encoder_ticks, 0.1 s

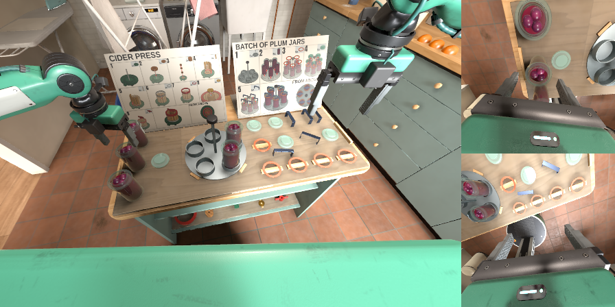R joints 124 57 -97 122 -63 98 -114, 434 -250 296, 0 0 -100, 0 -100 0, 110. L joints 103 68 -99 121 96 -90 48, 478 329 146, 0 0 -100, -9 -100 0, 82. Torso joints 557. Camera 128 -1 540, 60 -1 -80, -2 -100 0
3456,2701,941,3442,1328,3164,749,110,3220,2820,924,3427,3138,1024,2594,82,557

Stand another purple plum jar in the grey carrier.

3456,2701,941,3442,1328,3164,749,110,3216,2819,922,3429,3134,1028,2596,82,557
